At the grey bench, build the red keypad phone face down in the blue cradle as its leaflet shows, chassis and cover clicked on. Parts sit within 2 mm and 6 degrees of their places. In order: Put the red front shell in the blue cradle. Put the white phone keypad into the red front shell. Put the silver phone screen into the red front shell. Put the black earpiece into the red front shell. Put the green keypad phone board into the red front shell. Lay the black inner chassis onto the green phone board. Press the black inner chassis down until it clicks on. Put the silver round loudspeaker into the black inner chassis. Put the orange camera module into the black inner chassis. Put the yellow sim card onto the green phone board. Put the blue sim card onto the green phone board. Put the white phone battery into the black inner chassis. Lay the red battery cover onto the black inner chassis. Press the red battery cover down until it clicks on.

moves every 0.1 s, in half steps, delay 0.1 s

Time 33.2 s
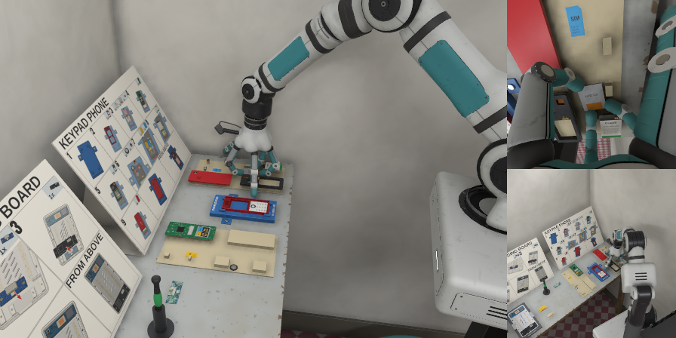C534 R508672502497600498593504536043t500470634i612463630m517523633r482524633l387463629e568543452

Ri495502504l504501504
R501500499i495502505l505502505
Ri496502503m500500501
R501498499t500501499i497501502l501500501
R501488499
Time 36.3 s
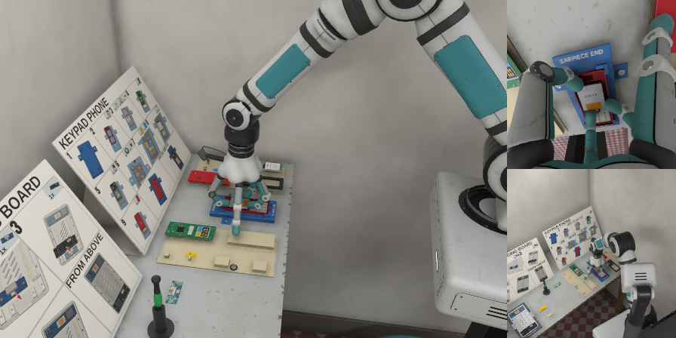C534 R500668462500600500597500526044t500469632i605466636m518523632r482523632l392465633e565532431

Ri501500499
Rt500500501i501500500m501500500r499500500
Rt500499501m501501500r499501500
Rt500498502
Rt500498502i501500500m501502500r499502500
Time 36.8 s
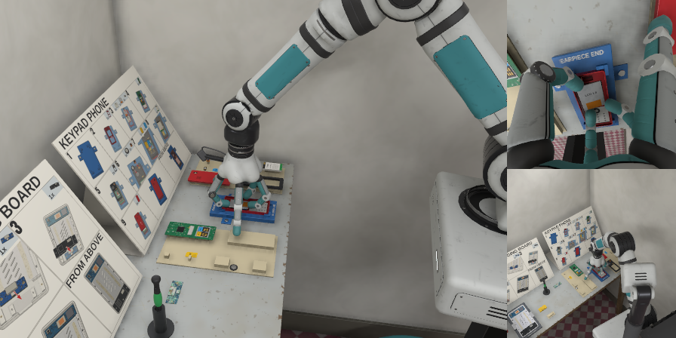C534 R500668462500600500596500528045t500468633i604466637m518523632r481524633l392465633e565532431

Ri499500501
Rt500500499i499500501m501501500
Ri499500500r500500501
Ri502499498m501501502r499501502l499500499
R503496500t500500501i505499496m501502503l498499498
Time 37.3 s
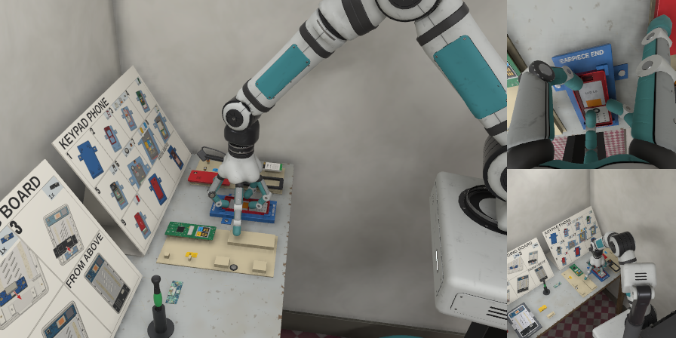C534 R500668462500600500596500528048t500467634i603466637m519524632r480526633l392465633e565532431

Ri506498495r500501501
Rm501502502
Rm501503501
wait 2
R500478503501500501500m501503502
R498460509502500504500t500501498i506498494m499500500r501499498l495499496
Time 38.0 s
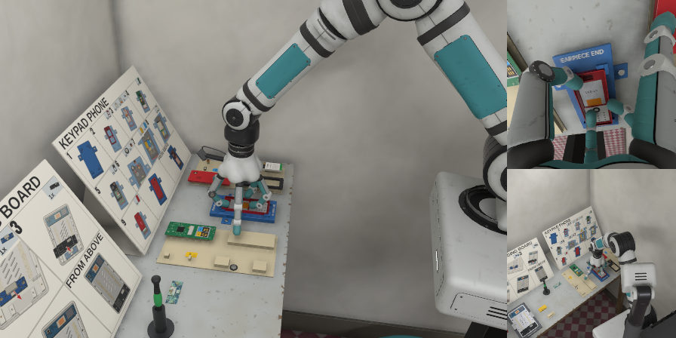C534 R501667462500600500596500528050t500467635i606465635m520527634r480527635l392464633e565532431

R489462530505500510500t500505498m497495498r503496498
R481474553511502515500t500508499m494492498r505494499
R476482565515502519500t500510499m494491498r506492499
R474484568515500522500m494492500r507491500
R472484569515502522500t500505500m497496500r505494500
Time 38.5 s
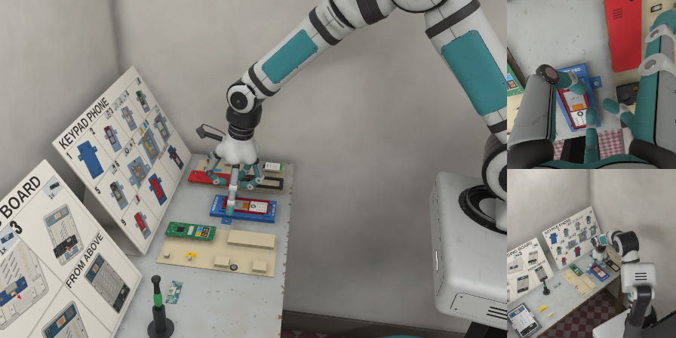C534 R495659474488599509596509527032t500477633i608465634m514519633r485520633l387464629e569529432

R474486568515502522500t500505500m497496500r503496500
R476486565514502521500m497496499r503497499
R476486562514500521500t500501499m499498499r501498499
R479488556512500519500t500505496i503499498m496495496r504495496l503501502
R483492546511502515500t500501500i505499496m500499500r500499500l500500499
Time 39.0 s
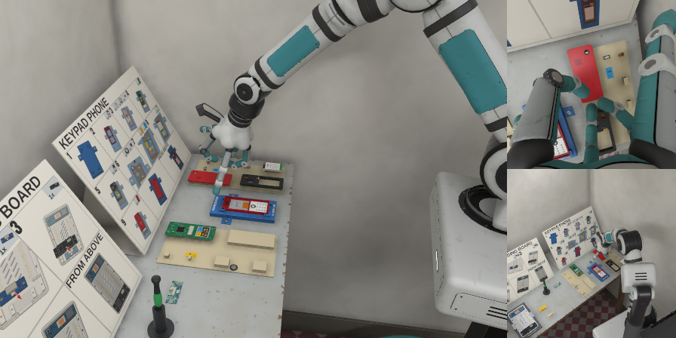C534 R487656493469593521593524529019t500482632i608465633m510514632r490514632l387464629e571530437

R488492537509502511500t500503498i503499498m498497498r502497498l502501502
R490492529508500510500t500506497i498501502m497496497r503496497l503501503
R495494514t500499501i502499498m500501501r500501501l499499499
Rt500497503r498503503
R501498501m502503503l497499497
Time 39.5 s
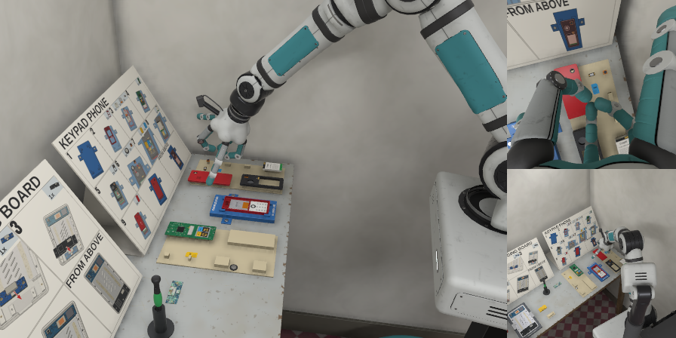C534 R484654500462588527591530530013t500485631i612463630m508512631r492511631l389464630e571532440

Ri501500499
R503498500499498499500
R511496499498490487500
R520494502499480475500
R526496502497474465500
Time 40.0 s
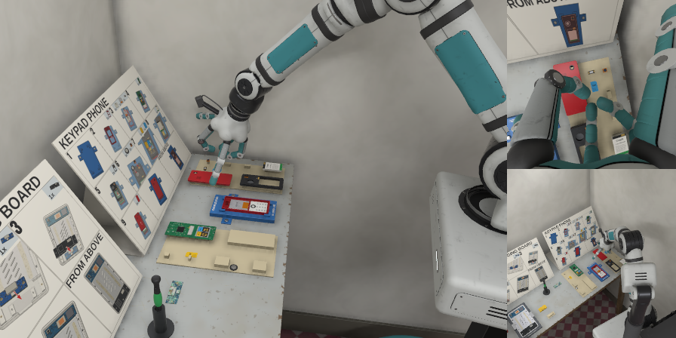C534 R485654501466591524591524534016t500484632i613463629m509513632r491513633l387463629e571532440

R527500503494472462500
R527500503491470462500
R527502503490468464500
R527502503490468464500
R528502501487468464500
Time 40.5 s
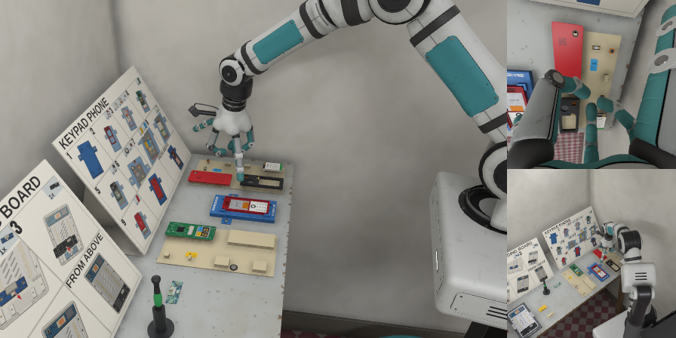C534 R493655501495599512581497559016t500484632i613463629m509513632r491513633l387463629e567537443

R528502501483468465500
R527502503481468467500
R527504503481468467500
R526506502480470468500
R521514500482476475500
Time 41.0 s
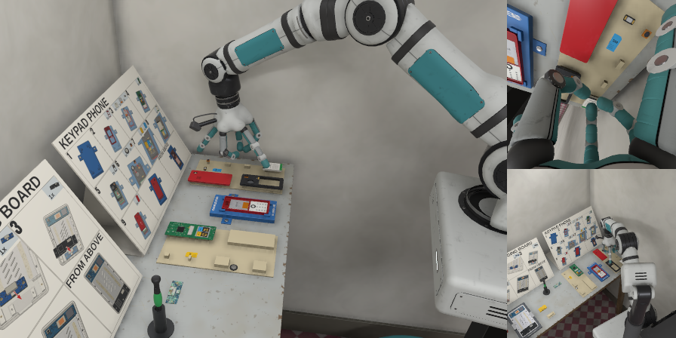C534 R501656501525597499555486582016t500484632i613463629m509513632r491513633l387463629e560548448

R517522502485482481500
R511524499491490489500
R504524498
R500512492500508500500
R496504486501518501500
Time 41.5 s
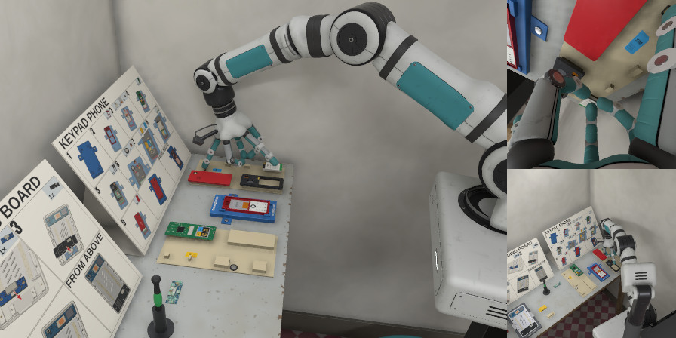C534 R504661501537593493546489588016t500484632i613463629m509513632r491513633l387463629e555558452

R495502479500524500500
R495500476500526500500
R493500475501526499500
R492500476500528497500i499500501
R490500478499528499500
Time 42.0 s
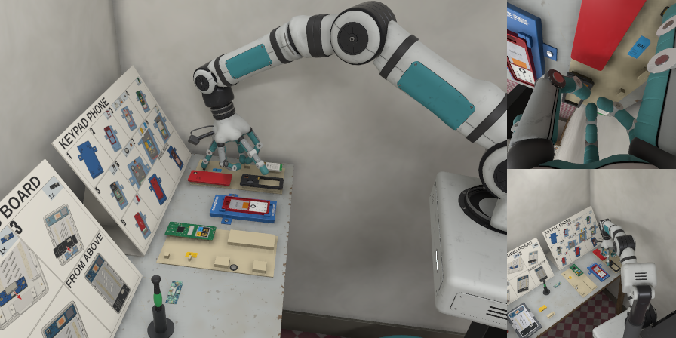C534 R502662495534593486564488576016t500484632i613463628m509513632r491513633l387463629e555558451

R489500479499526499500
R488500478499526499500i500501500
R488500478499528499500
R486500479499528499500i499500500
R485500481499528499500i498501501
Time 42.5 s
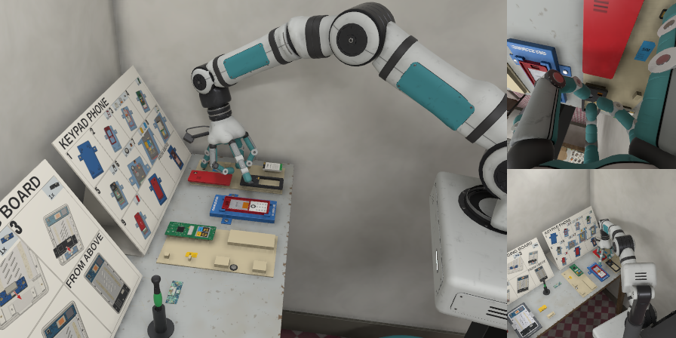C534 R498662489529593477581489557016t500484632i614463628m509513632r491513633l387463629e555558451

R484500482499528499500i498501502
R484500482500526500500i498501502
R484500482500526500500
R484500485497526500500i498501502
R481500485497526500500i498501502
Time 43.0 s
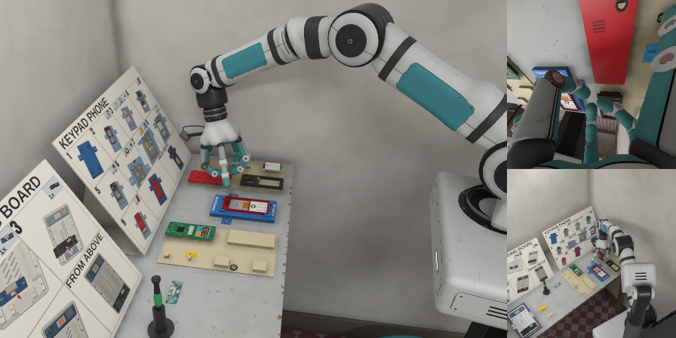C534 R492662484521593470594489533016t500484632i612464629m509513632r491513633l387463629e554559451

R482500487499526499500
R484500488499522499500i498501503
R487496491497518500500
R493480496499508501500i498501502
R499466501500494506500i499500501
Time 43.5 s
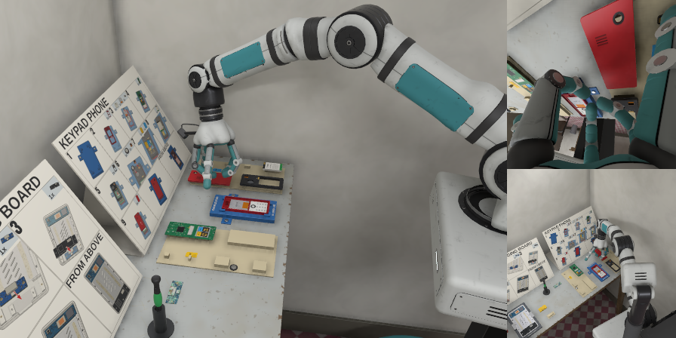C534 R488661481516593467598489516016t500484632i612464630m509513632r491513633l387463629e554559450

R499466510502468518500i501499499
R498476517506446529500i502499498
R497488519510438533500
R497494519514436532500
R498496520516434530500
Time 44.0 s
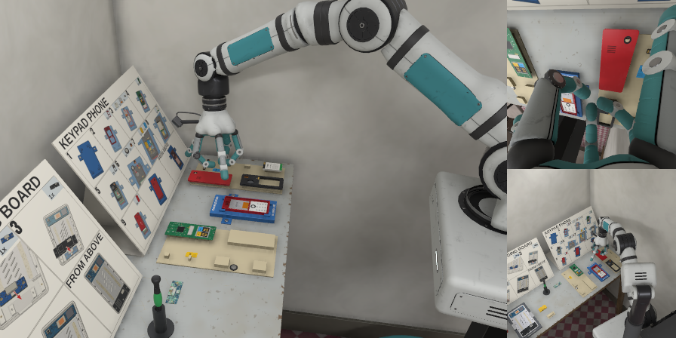C534 R486655486505598479580509559016t500484632i611464631m509513632r491513633l387463629e559549447

R497496519517434529500
R495496520520434526500i502499498
R495496520522434523500
R498498520524434519500
R498496520525434517500i501500499
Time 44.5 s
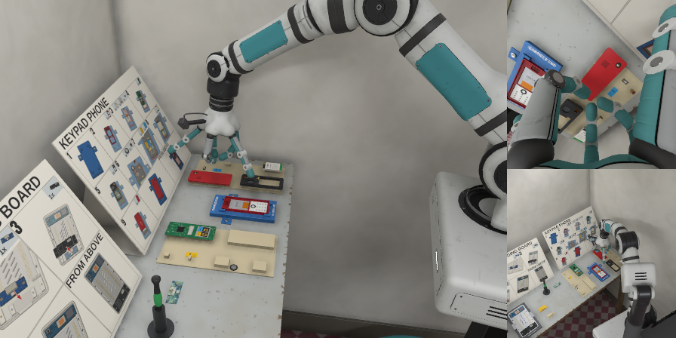C534 R484655492489599496526507596016t500484632i613463629m509513632r491513633l387463629e563541445

R497496519528434517500
R497496519530434514500
R497498519533436511500
R497498519534436510500
R497498519534436507500
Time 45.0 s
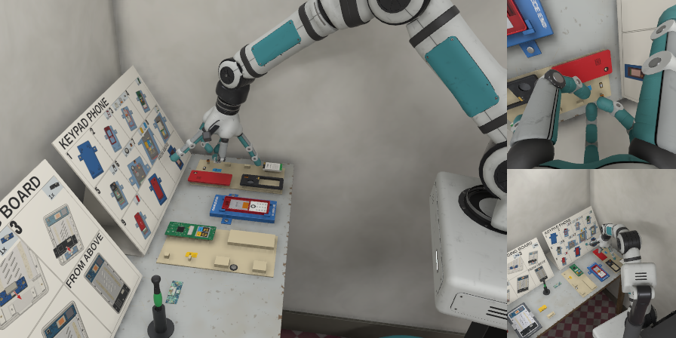C534 R482655497476596512471481594016t500484632i611464631m509513632r491513633l387463629e566537442

R497498521537438504500
R497498521540440504500
R498498517538444502500
R499496510524466500500
hold
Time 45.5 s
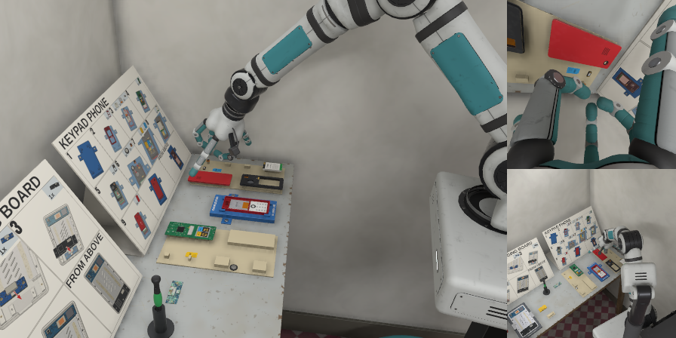C534 R481655503462589526429454553016t500484632i611464631m509513632r491513633l387463629e569534441

hold
R503500500500500500500
hold
hold
R493510505492500490500t500498500m501502500r499501500
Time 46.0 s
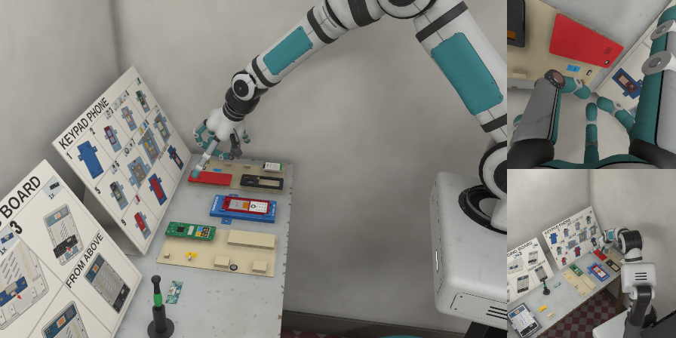C534 R481655503462588527428453551016t500484632i611464631m509513632r491513633l387463629e569534441

R486524509483500480500
R485532511480500474500r499501500
R485532511480500474500
R485530511480500474500
R485532511482500475500
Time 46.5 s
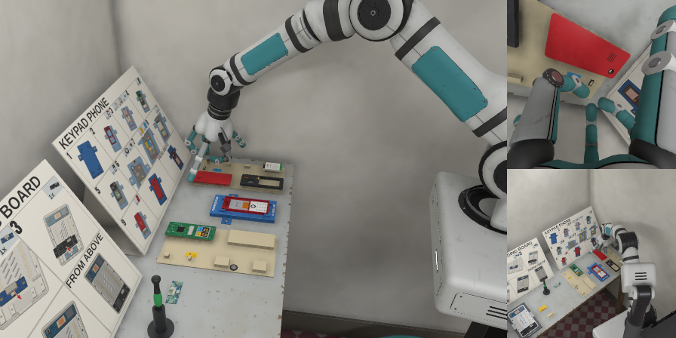C534 R477662505481597512421477557020t500482632i611464631m510515633r490514633l387463629e561545447

R486534509483500480500
R490534508488500484500
R496530504492500490500
R500522500
R501510499
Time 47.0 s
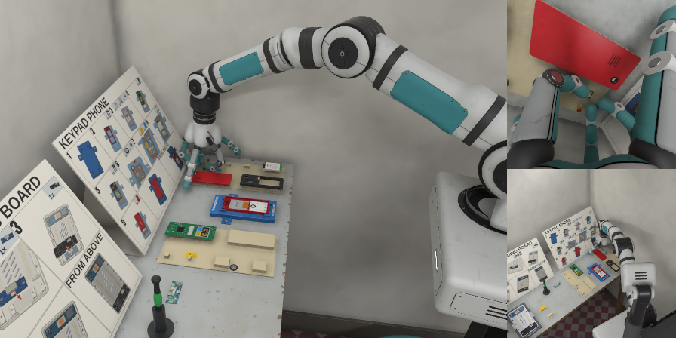C534 R474672507497600500419497558020t500482632i611464631m510515633r490514633l388463629e553565453

Rl501501502
Rl500501500
Rt500500501
Rt500501501m499499500r501499500l499500499
Rt500504501m497496500r503496500
Rt500504501
